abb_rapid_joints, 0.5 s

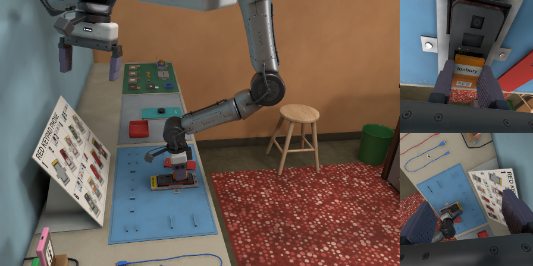R joints 72 -11 -74 70 -125 100 41, 527 168 517, 20 -3 -98, 52 -84 13, 94. L joints -5 21 -56 86 13 -71 9, 176 122 43, -11 4 -99, -70 -72 5, 35. Torso joints 679. Base. Camera 981 804 771, -71 -53 -48, -61 80 2
T_ROB_R: MoveAbsJ [72.5,-11.3,-73.8,69.5,-125.0,100.3,41.2], vmax, fine, tool0;
T_ROB_R: g_MoveTo 94.0;
T_ROB_L: MoveAbsJ [-4.5,21.4,-56.5,86.2,12.7,-71.4,9.4], vmax, fine, tool0;
T_ROB_L: g_MoveTo 35.2;
Set_torso [679.0];
Set_base [0.0,0.0,0.0];

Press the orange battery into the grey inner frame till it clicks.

T_ROB_L: MoveAbsJ [-4.2,21.0,-56.4,84.9,12.8,-70.7,9.1], vmax, fine, tool0;
T_ROB_L: g_MoveTo 32.2;
Set_base [-0.1,0.0,0.0];
